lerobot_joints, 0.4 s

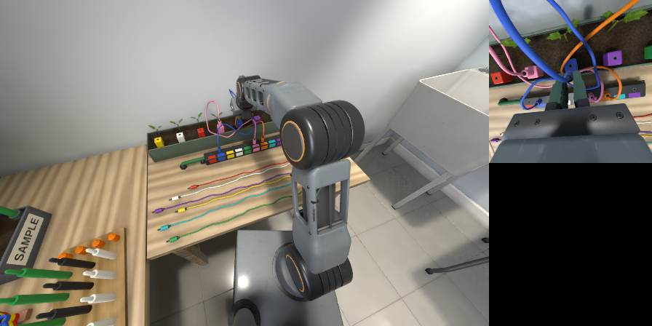R joints -19 24 87 0 39 -1, 609 192 166, 47 17 -87, 34 -94 0, 13. Torso joints 343. Base. Head 1 53. Camera 14 168 603, 60 1 -80, 2 -100 0
{"j1.pos": -19.2, "j2.pos": 24.1, "j3.pos": 87.2, "j4.pos": 0.3, "j5.pos": 38.6, "j6.pos": -0.8, "grip.pos": 13, "t1.pos": 343.1, "forward.pos": 0.0, "left.pos": 0.0, "turn_left.pos": 0.0, "pan.pos": 1.0, "tilt.pos": 52.9}

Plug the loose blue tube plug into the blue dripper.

{"j1.pos": -19.2, "j2.pos": 25.1, "j3.pos": 87.3, "j4.pos": 0.7, "j5.pos": 37.4, "j6.pos": -1.0, "grip.pos": 0, "t1.pos": 343.0, "forward.pos": 0.0, "left.pos": 0.0, "turn_left.pos": 0.0, "pan.pos": 0.9, "tilt.pos": 52.9}
